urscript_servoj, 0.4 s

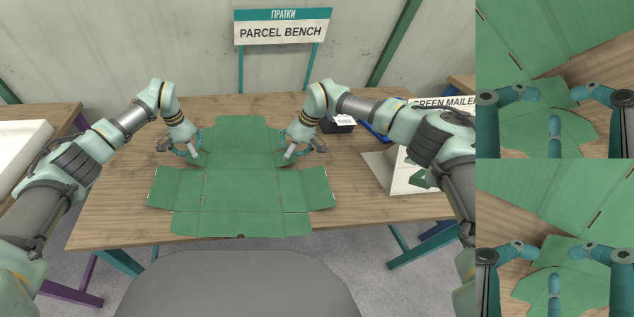R joints 82 29 -95 67 -108 85 101, 611 -180 45, 1 20 -98, 1 98 21, 44, tips 0 -31 133, 26 14 133, -26 14 133. L joints 67 24 -62 65 -142 109 90, 612 157 46, 0 -21 -98, 1 98 -21, 45, tips 0 32 133, 26 -15 133, -26 -15 133. Torso joints 356. Base. Head 0 48. Camera 106 0 588, 67 0 -75, 0 -100 0
servoj([1.4355, 0.5149, -1.6542, 1.1612, -1.8878, 1.4900, 1.7633]) # right
rq_move(176) # right
set_thumb([0.000, -0.031, 0.133]) # right
set_index([0.026, 0.014, 0.133]) # right
set_middle([-0.026, 0.014, 0.133]) # right
servoj([1.1772, 0.4194, -1.0859, 1.1390, -2.4765, 1.9057, 1.5642]) # left
rq_move(175) # left
set_thumb([0.000, 0.032, 0.133]) # left
set_index([0.026, -0.015, 0.133]) # left
set_middle([-0.026, -0.015, 0.133]) # left
set_torso([0.356])
set_base([0.000, 0.000, 0.0000])
set_head([-0.0003, 0.8380])

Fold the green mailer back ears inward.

servoj([1.4828, 0.4592, -1.6493, 1.1810, -1.8875, 1.5321, 1.8215]) # right
rq_move(183) # right
set_thumb([0.000, -0.025, 0.131]) # right
servoj([1.2291, 0.3640, -1.1005, 1.1527, -2.4786, 1.9533, 1.6148]) # left
rq_move(184) # left
set_thumb([0.000, 0.024, 0.131]) # left
set_base([0.000, 0.000, 0.0003])
